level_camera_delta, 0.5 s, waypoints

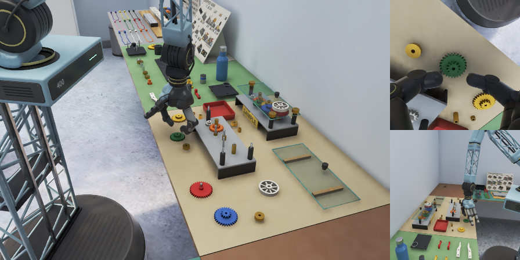R -63 622 974, -4 100 4, -77 -6 64, 36, tips 0 -31 158, 30 122 159, 0 28 160, -30 124 157. Base. Camera 666, 0 54 84, 100 0 0

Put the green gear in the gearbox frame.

R500528500499500500492t500505500i500503498m500494499r500500500
